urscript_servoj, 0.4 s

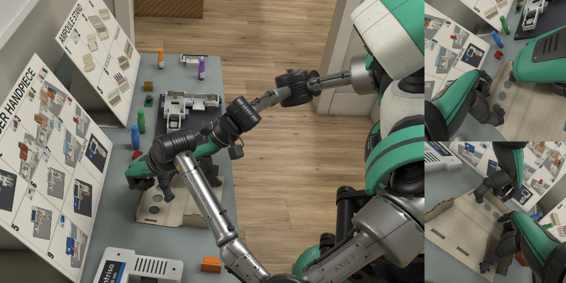R joints 78 15 -67 104 29 -89 58, 543 81 11, 0 2 -100, 96 27 0, 78, tips 16 -17 120, 15 108 123, 6 44 74, -10 40 66, -22 39 60. L joints 66 40 -37 103 55 -83 14, 606 158 31, -11 0 -99, -89 44 10, 42, tips 15 -9 117, 15 -88 118, 6 -44 74, -10 -40 66, -22 -39 59. Torso joints 90. Base. Camera 345 774 723, 17 -76 -63, -96 -27 6
servoj([1.3551, 0.2548, -1.1773, 1.8136, 0.5071, -1.5456, 1.0060]) # right
rq_move(49) # right
set_thumb([0.016, -0.017, 0.120]) # right
set_index([0.015, 0.108, 0.123]) # right
set_middle([0.006, 0.044, 0.074]) # right
set_ring([-0.010, 0.040, 0.066]) # right
set_little([-0.022, 0.039, 0.060]) # right
servoj([1.1490, 0.7042, -0.6483, 1.7921, 0.9615, -1.4429, 0.2467]) # left
rq_move(142) # left
set_thumb([0.015, -0.009, 0.117]) # left
set_index([0.015, -0.088, 0.118]) # left
set_middle([0.006, -0.044, 0.074]) # left
set_ring([-0.010, -0.040, 0.066]) # left
set_little([-0.022, -0.039, 0.059]) # left
set_torso([0.090])
set_base([0.000, 0.000, 0.0000])

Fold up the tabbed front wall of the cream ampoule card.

servoj([1.3532, 0.2416, -1.1780, 1.7702, 0.5458, -1.5518, 0.9820]) # right
rq_move(89) # right
set_thumb([0.013, -0.016, 0.121]) # right
set_index([0.019, 0.099, 0.126]) # right
servoj([1.0733, 0.7529, -0.6296, 1.8916, 0.9489, -1.4059, 0.2872]) # left
rq_move(183) # left
set_thumb([0.015, -0.009, 0.116]) # left
set_index([0.017, -0.078, 0.117]) # left
set_middle([0.006, -0.043, 0.074]) # left
set_ring([-0.010, -0.041, 0.065]) # left
set_little([-0.021, -0.039, 0.059]) # left
set_torso([0.089])
